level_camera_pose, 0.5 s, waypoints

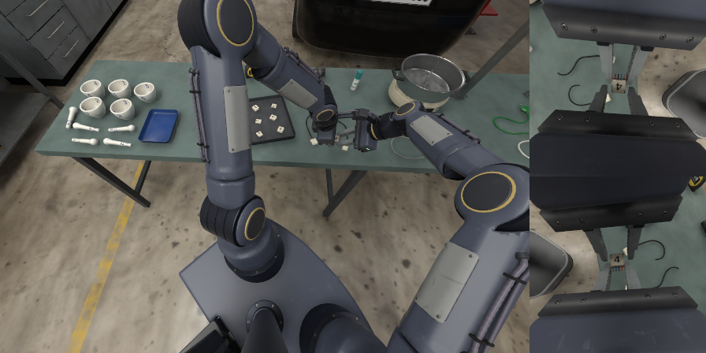R 262 586 459, -50 79 34, 17 -30 94, 24. L 232 588 466, 40 89 21, -17 30 -94, 37. Camera 717, 0 88 47, 100 0 0
R566647365450579534517470594024 L558647367540589521483530406037

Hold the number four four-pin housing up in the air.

R566647365450579534517470594001 L552639368540589523490530405037
